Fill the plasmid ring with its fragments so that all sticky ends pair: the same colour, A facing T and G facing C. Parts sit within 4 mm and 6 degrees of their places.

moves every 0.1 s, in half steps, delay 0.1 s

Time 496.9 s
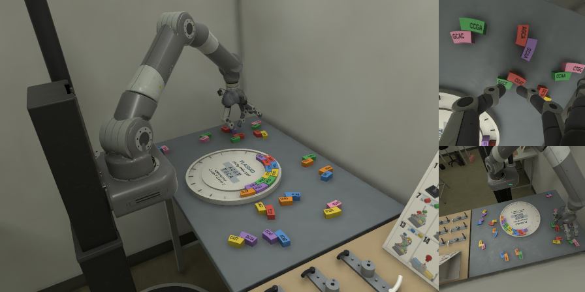C528 R505661603502600502579497561020t500476675i530625657m500519678r470625657e461540529

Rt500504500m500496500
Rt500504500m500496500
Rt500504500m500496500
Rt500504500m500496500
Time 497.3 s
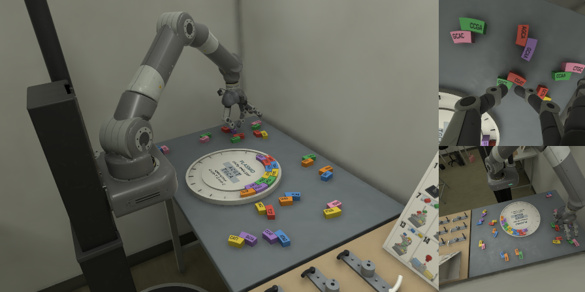C528 R505660603502600502579497561011t500480675i530625657m500514678r470625657e461540529

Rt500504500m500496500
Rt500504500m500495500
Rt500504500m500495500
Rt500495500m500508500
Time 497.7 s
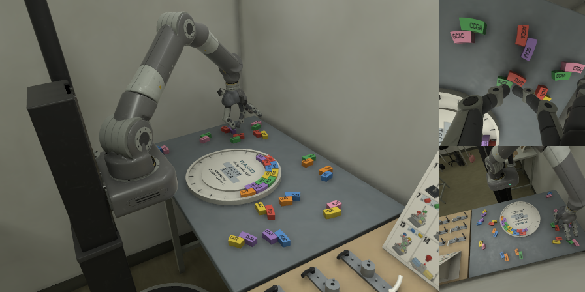C528 R505660603502600502579497561002t500484675i530625657m500510678r470625657e461540529

Rt500486500m500518500
Rt500478500m500526500
Rt500473500m500529500
Rt500476500m500524500
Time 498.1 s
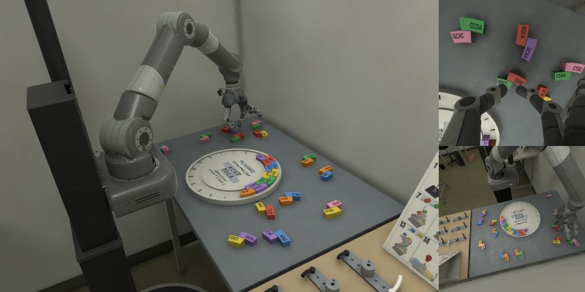C528 R505660603502600502579497561017t500479675i530625657m500518678r470625657e461540529

hold
Rt500491500
hold
hold
